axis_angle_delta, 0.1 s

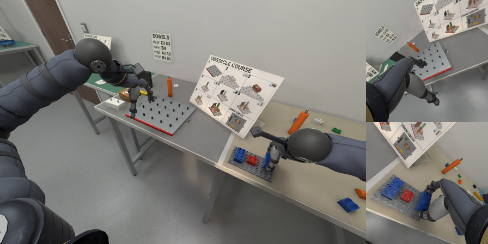R 522 -151 59, 0 0 -100, 98 -17 0, 57, tips 15 12 125, 24 84 125, 7 84 125, -10 42 55, -22 42 51. L 471 330 203, 0 0 -100, -100 0 0, 96, tips 15 12 123, 23 -106 124, 6 -106 125, -10 -40 67, -21 -39 60. Base. Head 22 40. Camera 129 32 487, 71 29 -64, 37 -93 0

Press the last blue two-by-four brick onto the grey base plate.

right position: 0.1 0.2 0.0; rotation: 0.51 -0.36 0.78 0.5; gripper: 4.2; thumb: 0.3 3.9 -1.1; index: -0.2 -2.1 -0.3; middle: -0.1 -1.9 -0.4; ring: 0.0 0.0 0.0; little: 0.0 0.0 0.0
left position: 0.0 0.0 0.0; thumb: 0.0 0.0 0.0; ring: -0.1 0.0 0.0; little: 0.0 0.1 0.0
